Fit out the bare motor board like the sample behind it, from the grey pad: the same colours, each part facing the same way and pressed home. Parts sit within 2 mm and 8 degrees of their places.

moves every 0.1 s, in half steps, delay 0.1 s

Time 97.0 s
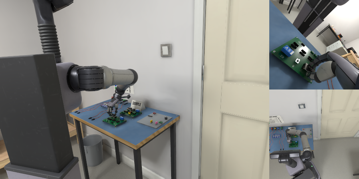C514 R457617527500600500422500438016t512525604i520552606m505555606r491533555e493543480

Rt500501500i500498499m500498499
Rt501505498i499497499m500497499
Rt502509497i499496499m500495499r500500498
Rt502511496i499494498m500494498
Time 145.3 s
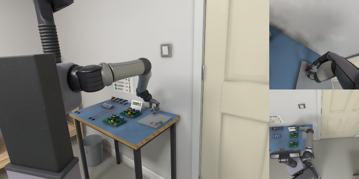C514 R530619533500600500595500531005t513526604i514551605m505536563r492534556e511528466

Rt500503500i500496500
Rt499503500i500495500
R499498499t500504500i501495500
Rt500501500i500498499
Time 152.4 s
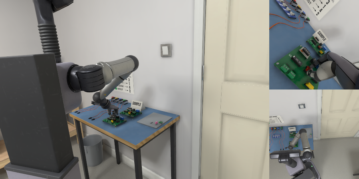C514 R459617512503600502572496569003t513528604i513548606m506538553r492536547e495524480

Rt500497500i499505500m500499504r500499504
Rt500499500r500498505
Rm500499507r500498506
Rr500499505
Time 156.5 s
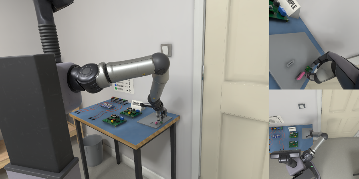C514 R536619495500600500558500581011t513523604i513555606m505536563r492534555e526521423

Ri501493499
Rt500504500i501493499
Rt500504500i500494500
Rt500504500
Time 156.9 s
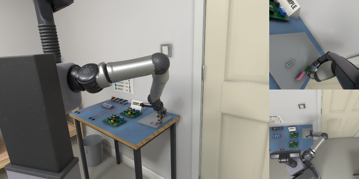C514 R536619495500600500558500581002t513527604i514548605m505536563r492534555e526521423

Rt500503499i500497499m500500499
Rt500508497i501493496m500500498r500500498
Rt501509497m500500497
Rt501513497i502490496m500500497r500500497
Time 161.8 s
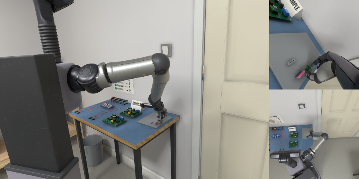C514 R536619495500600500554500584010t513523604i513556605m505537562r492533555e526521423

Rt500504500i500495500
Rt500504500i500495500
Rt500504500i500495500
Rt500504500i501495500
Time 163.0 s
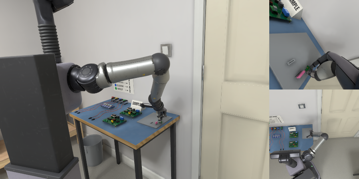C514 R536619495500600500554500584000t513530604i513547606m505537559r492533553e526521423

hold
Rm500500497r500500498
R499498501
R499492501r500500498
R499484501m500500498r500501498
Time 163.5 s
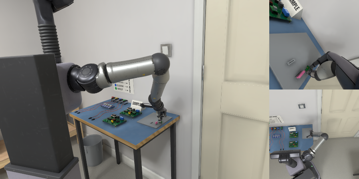C514 R536619495500600500554500584000t513530604i513547606m505537555r492533550e526521423

R497472500
R494464500e496476490
R484460501500502500500
R469464505500504500500m500501499r500501499
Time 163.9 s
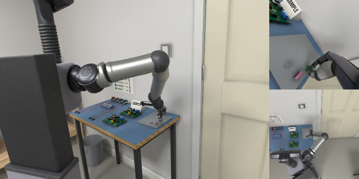C514 R536615495500600500554500584000t513530604i513547606m505537554r492534548e525518422

R436476511501506499500
R405486515501508499500
R375496519501512499500
R358498521501514499500
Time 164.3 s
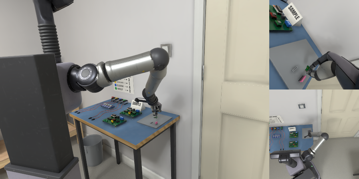C514 R526610496501600500557499582000t513530604i513547606m505538553r492535547e525517422

R348498522501514499500
R344498523501514499500
R342500525503514500500e453502648
R344502523503514500500e440514647
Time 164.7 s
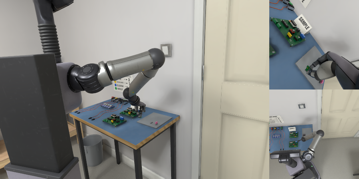C514 R500610500502600501564498577000t513530604i513547606m505538553r492535547e522516440

R356502519503514500500e429524632
R374502514501512499500e427526612
R406506511501508499500
R436508508500506500500
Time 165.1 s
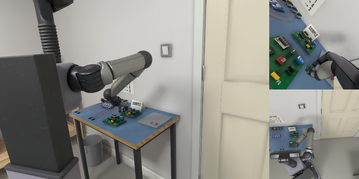C514 R472611504503600502571496570000t513530604i513547606m505538553r492535547e508521468

R469510505
R487508501
R497506500
hold
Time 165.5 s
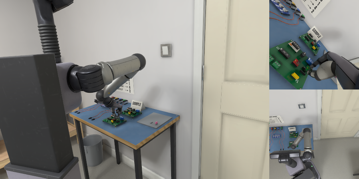C514 R466612505503600502573496569000t513530604i513547606m505538553r492535547e504523472

hold
hold
R499504501
R499508501
R499510501
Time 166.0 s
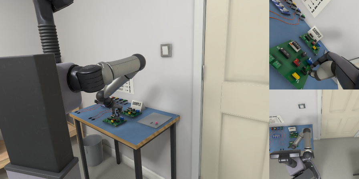C514 R466613505503600502572496569000t513530604i513547606m505538553r492535547e504523472

R499510501
R497510500
R499510499
R499510499
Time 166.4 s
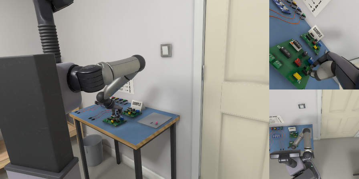C514 R466615506503600502573496569000t513530604i513547606m505538553r492535547e504524473

R499512499
R497514500
R499514501
Rt503509498r500501500
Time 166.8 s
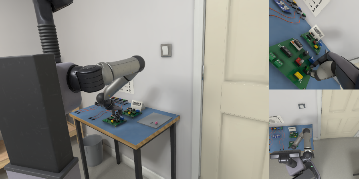C514 R466616506503600503572496569000t512530604i513547606m505538553r492535547e503525473

hold
R500510500
hold
hold
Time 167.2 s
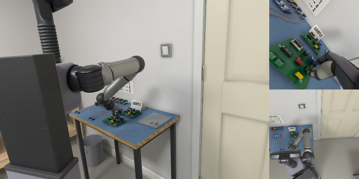C514 R466616506503600503572496569000t513530605i513547606m505538553r492536547e503525473

R500514500
R500518500
R500518500
R500516500
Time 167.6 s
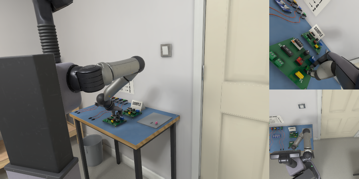C514 R466617506503600503572496569000t513530605i513547606m505538553r492536547e503526473

hold
R500514500t501509497
R500506500
R500498500
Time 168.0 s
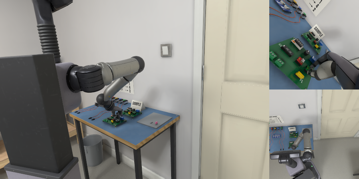C514 R466617506503600503572496569000t513530605i513547606m505538553r492536547e503526474

R500496500
R497494500
R497494500
hold
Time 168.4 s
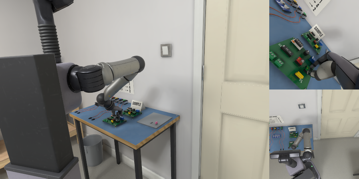C514 R466617505503600502572497569000t513530605i513547606m505538553r492536547e503525473

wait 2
R500498500t500507498i501493498
R500500500t500502499i500498499
Rt500499500i500501500
Rt500498500i500502500
Rt500497500i499504500
Rt500496500i499505500
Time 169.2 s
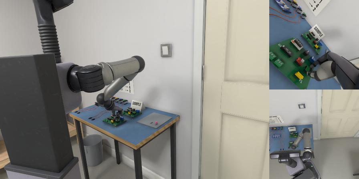C514 R466617506503600502572496569003t513528605i513548606m505538553r492536547e503525473

Rt500496500i499505500m500498503r500499504
Rt500499500m500499503
Rm500499506r500499504
Rm500500504r500499504
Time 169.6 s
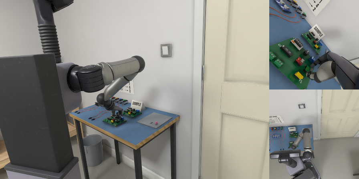C514 R466617506503600502572496569008t512524605i513553606m505537555r492535550e503525473

R497498500t500499500i500502500r500499504
R497490500m500500502
R497482500
R497472500m500500502r500500501
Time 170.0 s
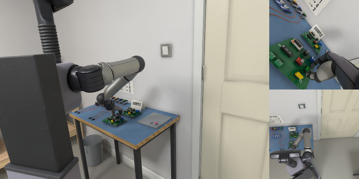C514 R466617506503600502572496569009t512524605i513555606m506536559r492534554e503525473

R497466500501498499500m500500502
R499466501509498497500
R500468506520500498500m500500502e512494489
R501462513543500496500e512506492
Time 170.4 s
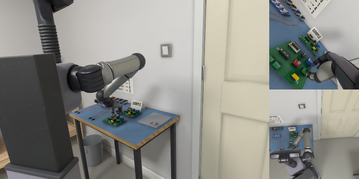C514 R466611506503600504572495569010t512523605i513556606m506536561r492534555e504521472

R502454520564500495500
R501456524577498494500
R499464525578498495500
R497476520562498496500
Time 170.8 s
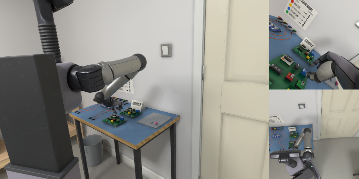C514 R467604510506593536571470564010t512523605i513556606m506536563r492534555e505523471

R498486513544498497500
R498494507523500498500
R500498503510500499500
hold
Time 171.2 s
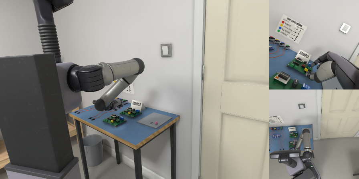C514 R467600514507578563570451552010t512523605i513556606m506536563r492534555e502528474

hold
hold
hold
hold
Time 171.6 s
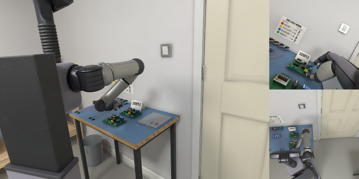C514 R467600514507577564570451552010t512523605i513556606m506536563r492534555e502529474

hold
hold
hold
hold
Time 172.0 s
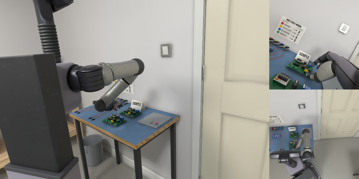C514 R467600514507577564570451552010t512523605i513556606m506536563r492534555e502529474

done
